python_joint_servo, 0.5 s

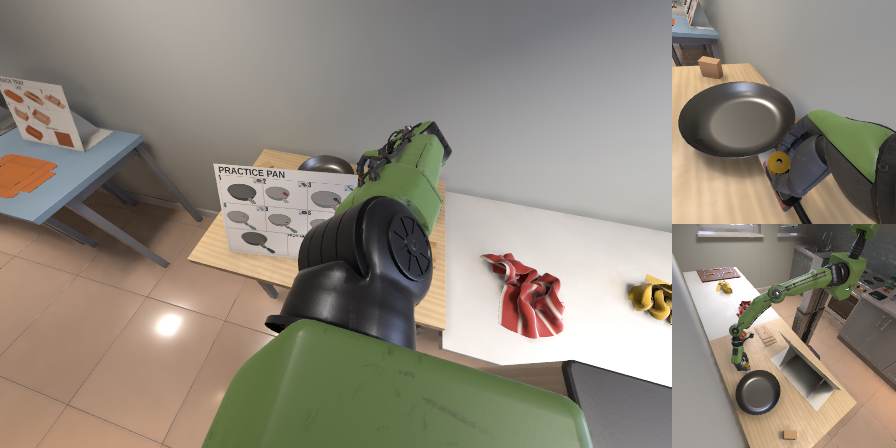R joints -50 71 33 44 122, 140 -742 68, 22 30 -93, 66 -75 -8, 23, tips 14 27 124, 24 68 125, 6 62 125, -10 43 56. Torso joints 818. Base. Head -74 56. Camera 68 -69 702, 15 -54 -83, -96 -27 0
arm.servo_j([-0.872, 1.231, 0.568, 0.775, 2.137])
arm.gripper.move(0.023)
arm.move_thumb(0.014, 0.027, 0.124)
arm.move_index(0.024, 0.068, 0.125)
arm.move_middle(0.006, 0.062, 0.125)
arm.move_ring(-0.010, 0.043, 0.056)
torso.move(0.818)
base.move(0.000, 0.000, 0.000)
head.move(-1.300, 0.970)

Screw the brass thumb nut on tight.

arm.servo_j([-0.863, 1.228, 0.562, 0.786, 2.129])
arm.gripper.move(0.032)
arm.move_thumb(0.013, 0.022, 0.124)
arm.move_index(0.024, 0.073, 0.125)
arm.move_middle(0.006, 0.068, 0.125)
